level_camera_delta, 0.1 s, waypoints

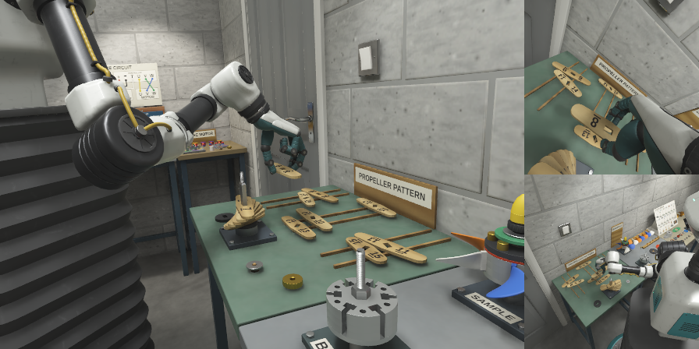R 37 169 799, 0 100 0, 95 0 33, 32, tips 15 23 124, 24 70 126, 6 70 125, -10 41 57, -21 41 52. Base. Camera 322, -2 22 97, 100 7 0

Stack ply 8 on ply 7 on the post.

R436471475501502501486t502517496i499490498m500492498r499500500l500500500 B500500500
